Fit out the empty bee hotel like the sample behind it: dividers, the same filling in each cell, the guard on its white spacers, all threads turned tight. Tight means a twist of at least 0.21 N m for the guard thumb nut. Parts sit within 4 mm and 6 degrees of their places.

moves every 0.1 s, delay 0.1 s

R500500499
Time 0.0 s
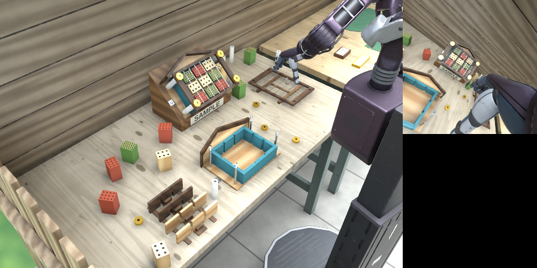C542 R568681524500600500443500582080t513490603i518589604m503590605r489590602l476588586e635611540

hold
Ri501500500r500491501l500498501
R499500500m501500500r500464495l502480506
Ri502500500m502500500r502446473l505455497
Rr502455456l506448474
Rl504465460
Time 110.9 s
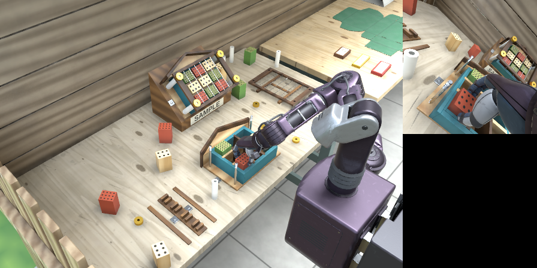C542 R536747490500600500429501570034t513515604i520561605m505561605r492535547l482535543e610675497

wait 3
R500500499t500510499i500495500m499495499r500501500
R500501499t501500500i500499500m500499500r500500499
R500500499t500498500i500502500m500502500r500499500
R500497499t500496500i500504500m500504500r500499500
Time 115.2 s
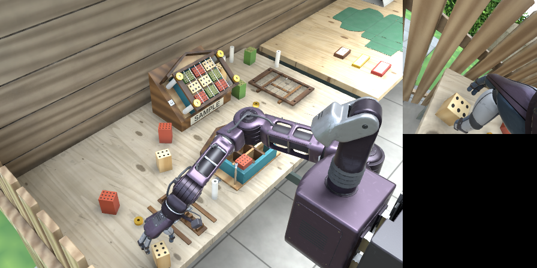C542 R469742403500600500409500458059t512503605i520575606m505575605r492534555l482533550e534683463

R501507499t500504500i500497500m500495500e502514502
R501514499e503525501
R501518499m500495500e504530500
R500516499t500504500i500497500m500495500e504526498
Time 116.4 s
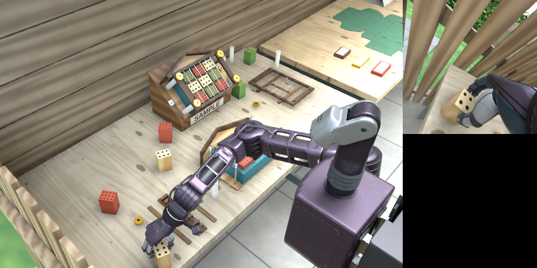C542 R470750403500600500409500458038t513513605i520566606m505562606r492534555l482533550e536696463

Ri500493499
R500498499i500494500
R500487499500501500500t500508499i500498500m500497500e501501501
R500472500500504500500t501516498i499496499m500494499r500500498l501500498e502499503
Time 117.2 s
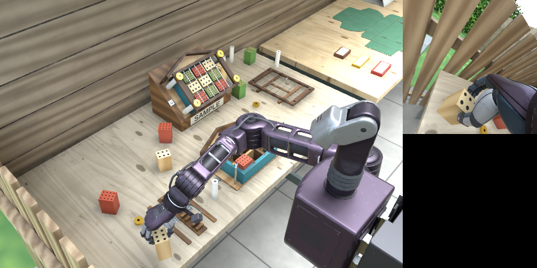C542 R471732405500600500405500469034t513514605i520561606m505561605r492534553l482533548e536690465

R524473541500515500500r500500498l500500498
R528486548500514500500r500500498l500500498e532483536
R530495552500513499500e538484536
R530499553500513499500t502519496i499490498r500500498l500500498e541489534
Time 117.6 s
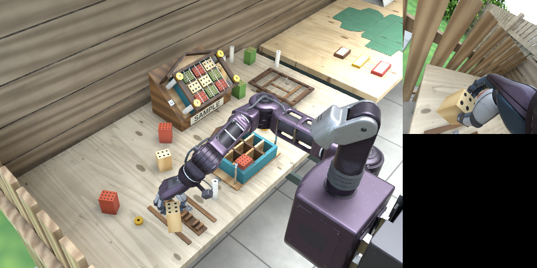C542 R480723422499600500401499489034t513514605i520560605m506560605r492533550l482533546e544680476

R530500553500513499500e543496531
R530501553500513499500e545498527
R530501552500513499500e547499525
R530500551500512499500r500501499l500501499e546499520
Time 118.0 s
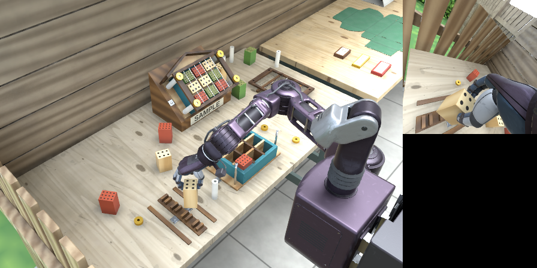C542 R490723441500600500400500505034t513514605i520560605m506560605r492533549l482533544e561678489

R530498551501512500500
R529501551501513500500
R529500551501513499500
R529499551500512499500r499501499l500501499
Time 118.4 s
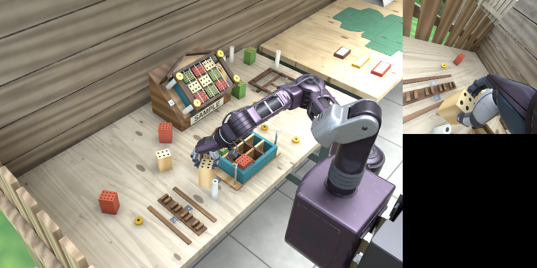C542 R504723464499600500403499524034t513514605i520560605m506560605r492534548l482534543e581678496

R529499551500512499500
R529500551500513500500e544498501
R529500550501513500500
R529499552501513500500
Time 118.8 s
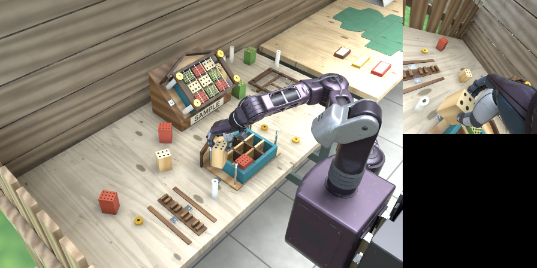C542 R515723485500600499408500540034t513514605i520560605m506560605r491535547l482535543e599678498

R529499552500512500500
R529499552500513500500
R529499552501513499500
R529499551501513499500
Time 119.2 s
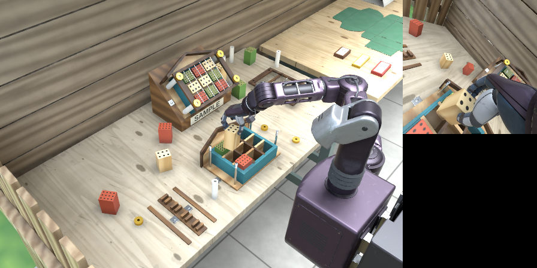C542 R527723506499600499417500556034t513514605i520560605m506560605r491535547l482535543e613679497

R529501550501512500500
R527504546500511500500
R518510532500508500500
R509514516
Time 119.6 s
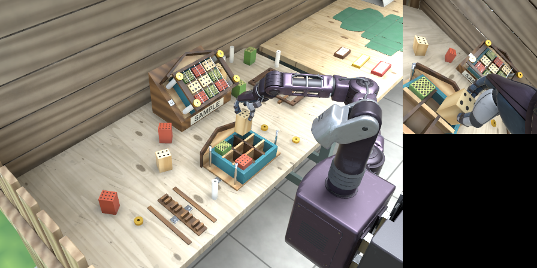C542 R538724526500600499427500568034t513514605i520560605m506560605r491535547l482535543e621680495

R502511504501502500500
hold
R499500498
hold
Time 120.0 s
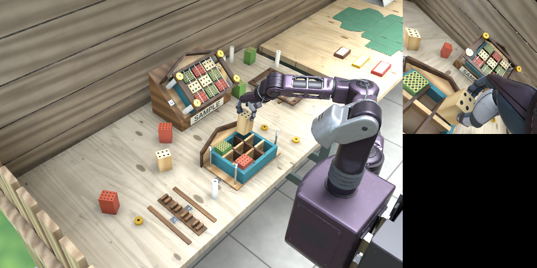C542 R539728528500600500429500570034t513514605i520560605m506560605r491535547l482535543e622681495

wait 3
R499499498
hold
hold
R500499498
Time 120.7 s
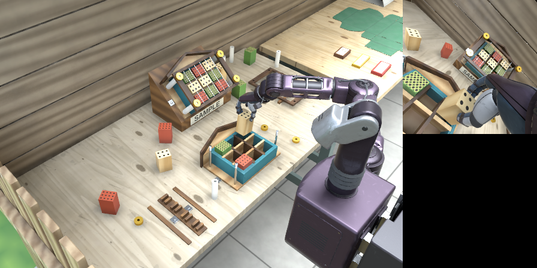C542 R539728528500600500429500570034t513514605i520560605m506560605r491535547l482535543e621681495

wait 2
R499503499503500498500
R498507499507500496500
R498511498508500495500
R498513498508501495500
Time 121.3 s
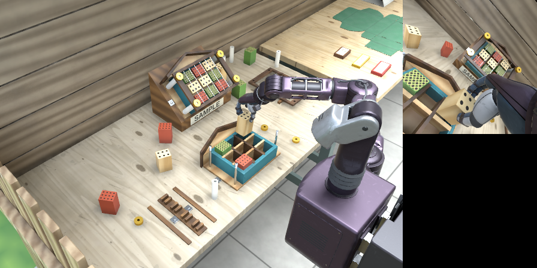C542 R539729528502600504428499570034t513514605i520560605m506560605r491535547l482535543e621681495

R499515499
R499518499
R500525499
R500530498
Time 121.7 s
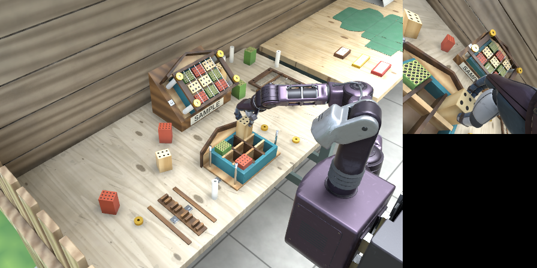C542 R538736528507599511429497570034t513514605i520560605m506560605r491535547l482535543e619684496

R500527498e498507500
R500519499
R500509499
hold
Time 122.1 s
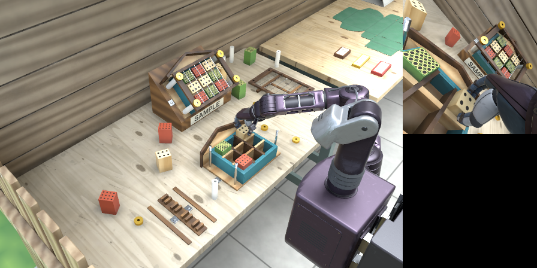C542 R538746528507599511429497570034t513514605i520560605m506560605r491535547l482535543e617687496

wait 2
R500500499t501510499i499495499m500495499r500501500
Rt500499500i500499500m500499500r500500499
Rt500498500i500502500m500502500r500499500
R500497499t500496500i500504500m500504500r500499500
R500488499t500491500i500513500m500512500r500500501l500500501
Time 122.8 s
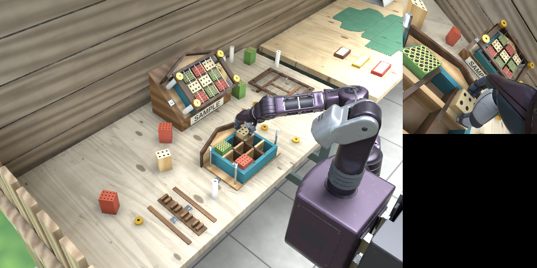C542 R539747528507599511429497570037t513512605i520561606m506561605r491535547l482535543e617687496

R498478498500502500500t500489500i500514500m500514500r500501504l501498504
R492473497500508501500t500494500i500510500m500510500r500499504l500499503
R483474495499514502500r500499503l501498505
R468481492498517502500r500499505
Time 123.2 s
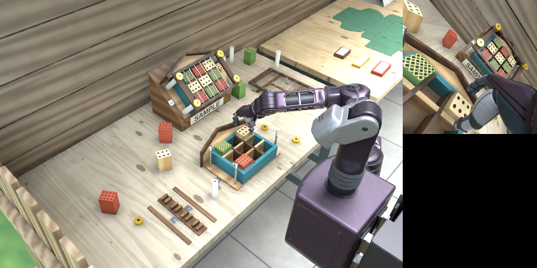C542 R538740528506599510432497573059t513502605i520575606m506574605r491535550l482534545e617685496

R456488490498519502500l501499503
R449494488499519502500t500501500e441495504
R447496488499520502500l500500501e436485500
R447496488499519502500r500500501l500500501e434478495
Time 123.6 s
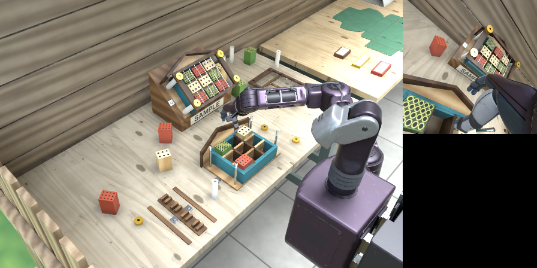C542 R522735524505600506452497588059t513503605i520575606m506575605r492534555l482533549e599685498

R448497487498519503500
R449497487499519503500
R450499487499519502500
R453502489499519502500
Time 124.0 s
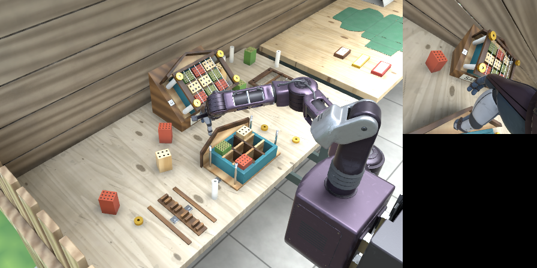C542 R504734520503600503474498597059t513504605i520575606m506575605r492534555l482533550e573680494

R458507490499518503500
R471511492500512502500
R484514495500505501500
R494511498e487487490
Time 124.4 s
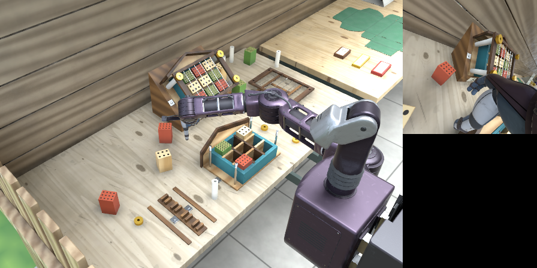C542 R485736516501600500501500600059t513504605i520575606m506575605r492534555l482533550e552682482

R498505499501500501500
hold
hold
hold
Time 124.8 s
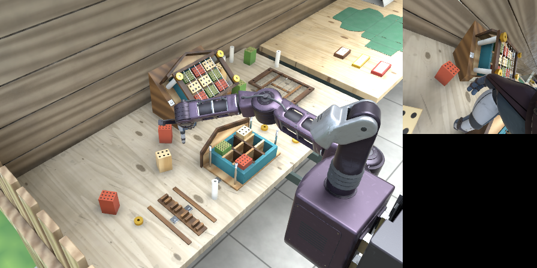C542 R483739516500600500502500600059t513504605i520575606m506575605r492534555l482533550e548679480

hold
hold
R501499499
Re498496498
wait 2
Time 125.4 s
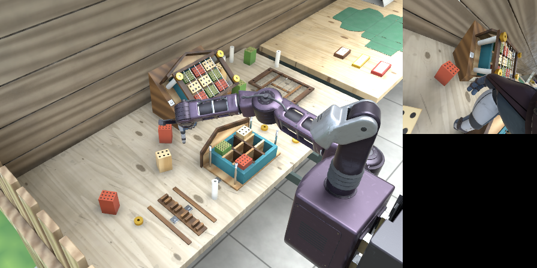C542 R483739516500600500502500600059t513504605i520575606m506575605r492534555l482533550e549679480

hold
B504500500
B515499500
B530499500
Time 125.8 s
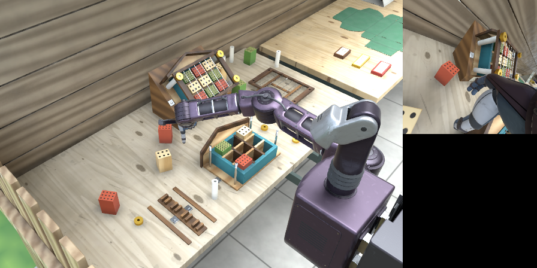C542 R483739516500600500502500600059t513504605i520575606m506575605r492534555l482533550e548679480

B542499500
B548498500
B548498500
B541499500
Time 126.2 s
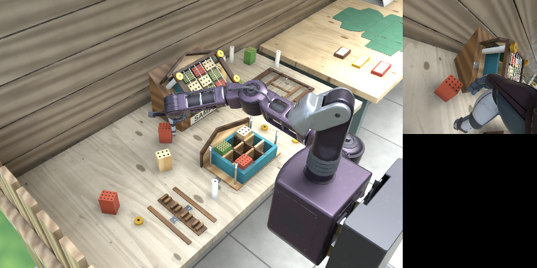C542 R472740528500600500502500600059t513504605i520575606m506575605r492534555l482533550e537679491

B527499500
B512499500
R504496496
hold
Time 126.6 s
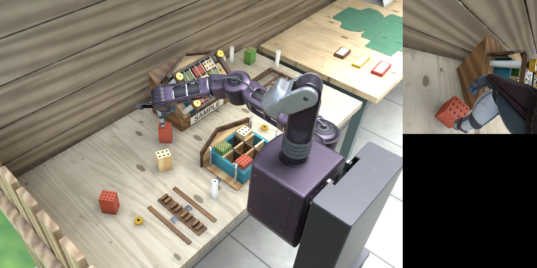C542 R463740538500600500502500600059t513504605i520575606m506575605r492534555l482533550e529678501

hold
hold
hold
hold
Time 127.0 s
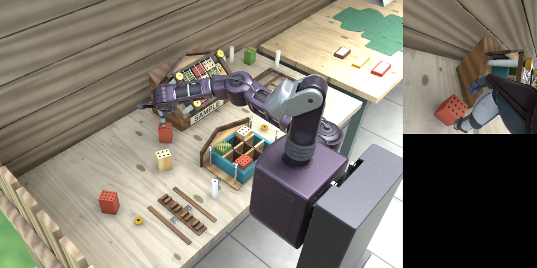C542 R464739537500600500502500600059t513504605i520575606m506575605r492534555l482533550e529679501

hold
hold
hold
R499498499
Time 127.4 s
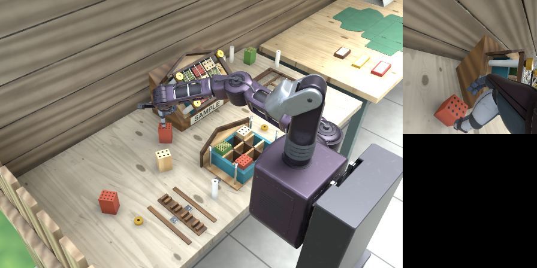C542 R464739537500600500502500600059t513504605i520575606m506575605r492534555l482533550e529679501

R498498498
R498504498
R499510498
R500509499
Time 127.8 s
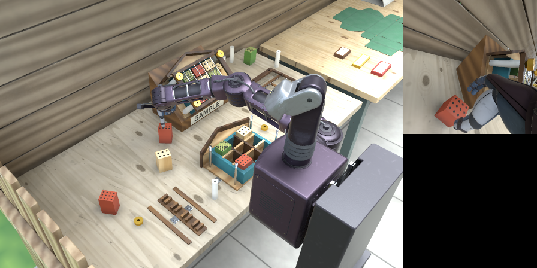C542 R463740537500600500502500600059t513504605i520575606m506575605r492534555l482533550e528679500

R500504499
hold
hold
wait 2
R500507498t500504500i500496500m499495500
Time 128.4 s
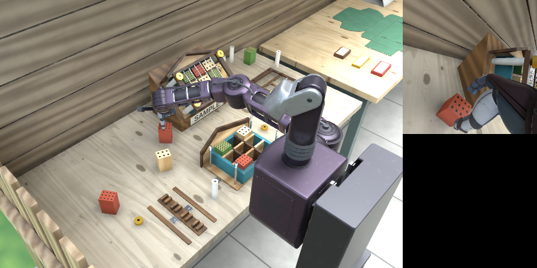C542 R463742537500600500502500600059t513504605i520575606m506575605r492534555l482533550e528681500

R500514498500501500500
R501519498m500495500
R501518498t499503500i500496500m500495500
R501511499t499503500i500496500m500495500
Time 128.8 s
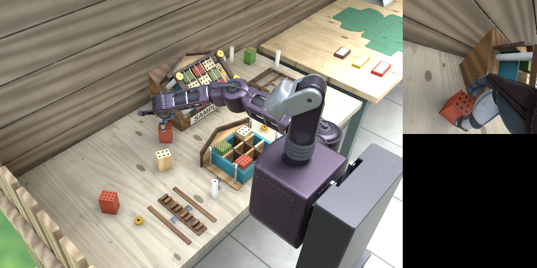C542 R463747537500600500502500600051t513507605i520571606m505571605r492534555l482533550e527684499

R500504499t500503500i500496500m500495500
Rt500503500i500495500m500495500
Rt500504500i500495500m500495500
Ri500495500m500495500
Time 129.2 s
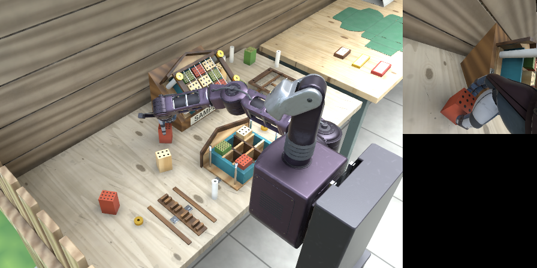C542 R463750537500600500502500600042t513510605i520566606m505564605r492534555l482533550e527686498

Rt500504500i500494500m500501500
Rt500505500i500494500m500501500
Rt500501500i500498500m500499500
Rt501507499i499496499m500495499r500500499l500500499
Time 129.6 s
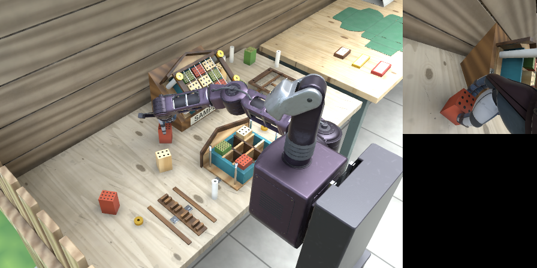C542 R463750537500600500502500600037t512513605i521562606m505564605r492534555l482533550e527686498

R500497498t501514497i499492498m500491498r500500497l500500498
R500487498500498500500t502519496i499490497m500491497l501500498
R501472499500496500500l501501498
R503456499500491500500t501519496i499489498m500490498r500500498l501501498
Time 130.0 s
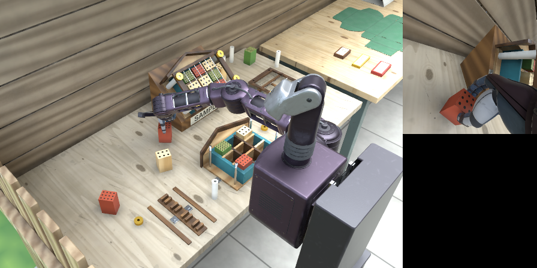C542 R463747537500600500501500600034t513514605i520561605m505561605r492534553l482533548e527685499

R507447497500486500500m499490498r500500498e522456516
R518448493500483500500r500500498l500500498e534449519
R532456489499481500500
R545472486499481500500m500491497r500500498l500500498
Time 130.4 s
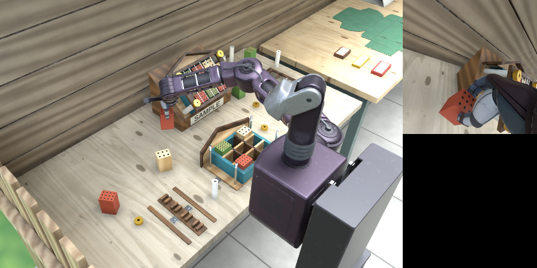C542 R468728535500600501482499598034t513514605i521560606m505561606r492534551l482533546e536669505

R553484484499482500500
R557494481500484499500
R557497481500485499500r500501498l500501499e563493513
R557499481499485499500
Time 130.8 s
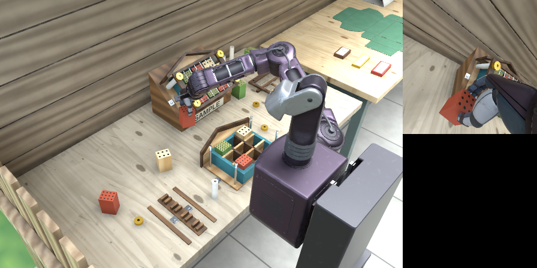C542 R488723529500600501459499591034t512514605i521560606m505561606r492533549l482533544e561661515

R556499481499485499500
R557500481499484499500
R558500481499484500500
R556502482499485500500
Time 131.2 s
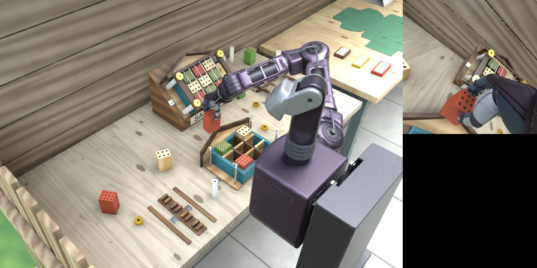C542 R511722523500600500441499581034t512514605i521560606m505561606r492534548l482534544e586662517

R552505483500487499500
R535510488500491499500
R517515493499495499500
R504512497
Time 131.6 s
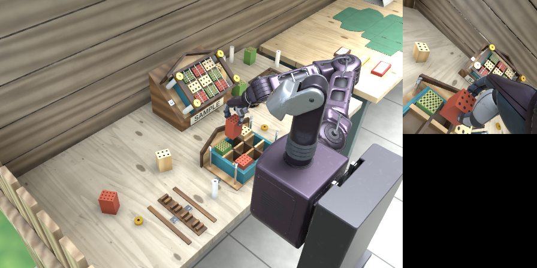C542 R527724518499600501430499571034t512514605i521560606m505561606r492534548l482534544e610670512

R500506499
hold
R500499499
Rt503520496r500501499l500501499
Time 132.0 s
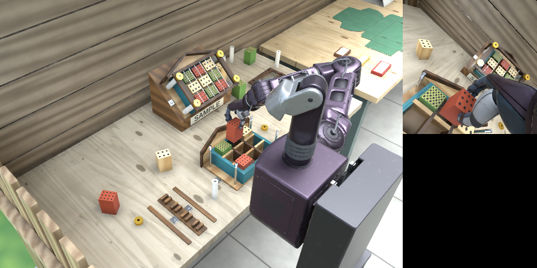C542 R529728517500600499428500570034t512514605i521560606m505561606r492534548l482534544e611671512

R499504500501500499500
R498513500502501498500
R498520500502502498500
R498521500
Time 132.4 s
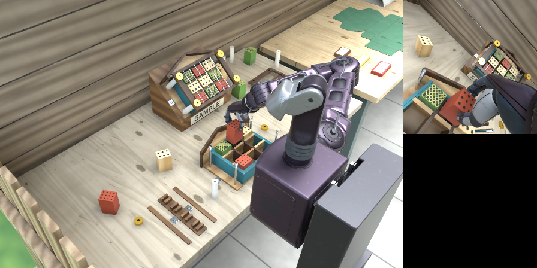C542 R528731517502600501429501570034t514514605i521560606m505560606r492535547l482535543e610671512

R499523500
R500529499
R500530499
R500525499e497515502
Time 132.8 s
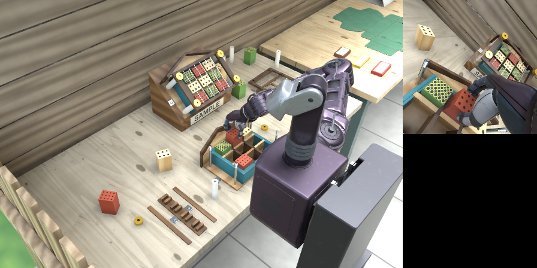C542 R528742518502600501430501571034t514514605i521560606m505560606r492535547l482535543e607674514

R500514499e500514501
R500506498t501520496r499501500
hold
hold
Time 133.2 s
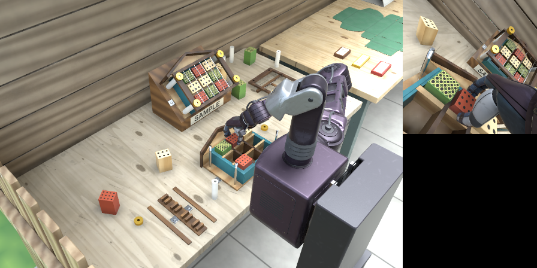C542 R528747518502600501430501571034t514514605i521560606m505560606r491536547l482535543e606679514

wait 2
R500500499t500515497i499492498m500493497
R499501499t500505499i499497499m500498499
R499500499t500499500i500501500m500501500
R500497499t500497500i500503500m500503500
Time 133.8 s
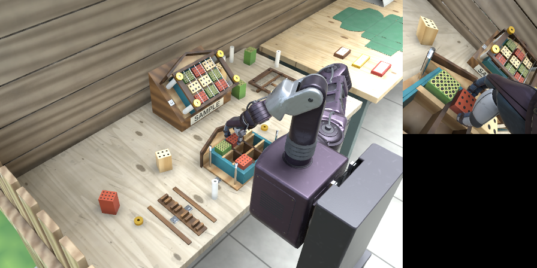C542 R528748518502600501430500571034t513513605i521560606m506561605r491536547l482535543e606679514

R500487499t500495500i500505500m500505500
R498476498501499500500t500484499i500519499m500518499r500498502l501498502
R488467492500495500500t500486500m500517500r501497503l500499502
R475466484500492500500t500491500i500513500r500500504l500499504
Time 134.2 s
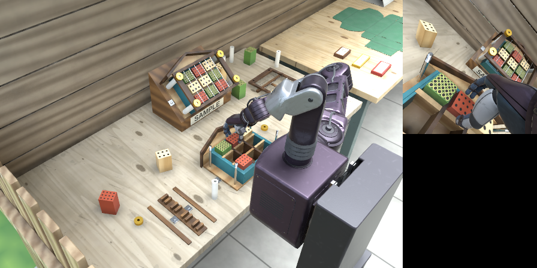C542 R528743517502600502429500571048t513507605i521567606m506567605r491536547l482535543e607678514

R462475476500491500500r500500503l500499503e463484510
R453486470500491500500t500501500i499500500r500500502l501498503e449484512
R450495468500492500500r500500502l501499503e442488510
R449498467499492500500r500500502l501500503e438493505
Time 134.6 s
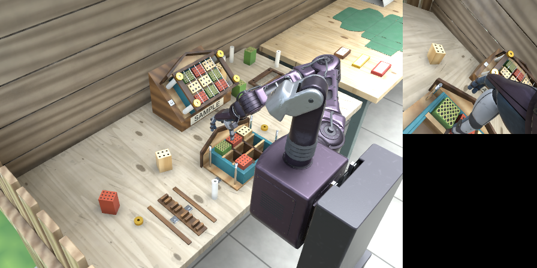C542 R515733509502600502422500563070t513498605i520580606m506580605r491534552l482533547e594672517

R449500467499492500500l500500502e440496501
R449500467500492501500r500500502e441498496
R450500468500492501500e444499492
R449500467500492501500e446499489
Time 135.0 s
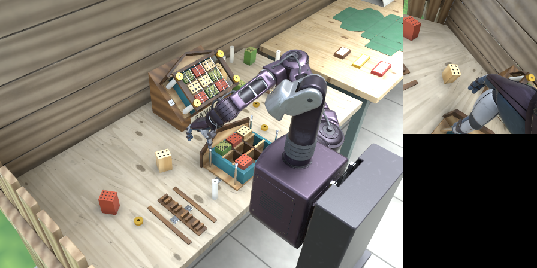C542 R495733497502600501416501554069t513499605i520580605m506580605r491534554l482533550e570670518

R450500467499492501500r500500501e448501485
R450500467500492501500e452502483
R450499467500492501500e453501479
R450499467500492501500
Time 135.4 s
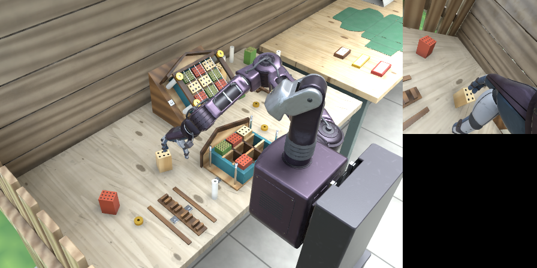C542 R475733484501600501410501544069t513499605i520580605m506580605r492534555l482532550e548670512

R450499467500492501500
R450500468500492501500
R450500468500492501500e461506468
R450500468500492501500e462505464
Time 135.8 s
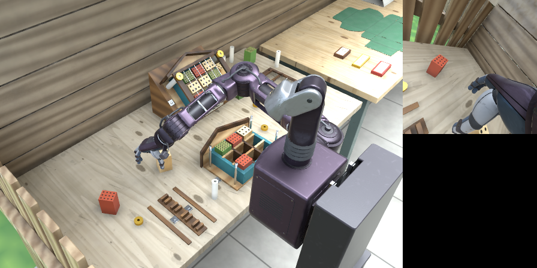C542 R455733471501600501406501534069t513499605i520580605m506580605r492534555l482532550e530671501

R449499467500492501500e465513462
R449501468500492501500e467527461
R453509470500492501500e470540457
R460518475500493501500e475538456
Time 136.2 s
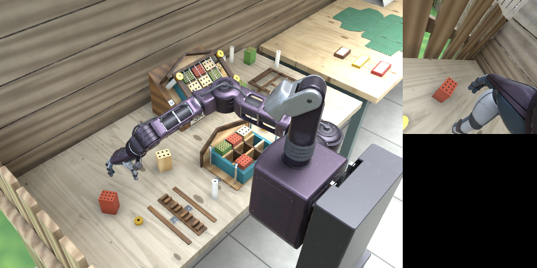C542 R435733458501600500403501523069t513499605i520580605m506580605r492534555l482532550e515677486

R474523484e484529466
R488523493e495523482
R498515500
hold
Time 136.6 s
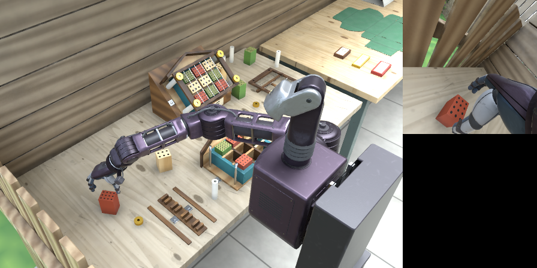C542 R423741451501600500401501517069t513499605i520580605m506580605r492534555l482532550e509689472

hold
hold
hold
R500507500500499500500t500505500i500494500m500495500
R501514500
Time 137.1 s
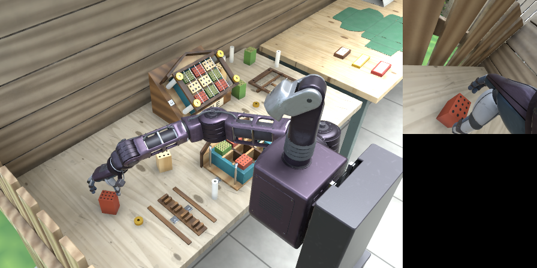C542 R423742451500600500401500517069t513499605i520580605m506580605r492534555l482532550e509691472

R501519500i500494500m500495500
R501517500501499501500t500504500i500494500m500495500
R501511500t500504500i500494500m500495500
Rt500504500i500494500m500495500
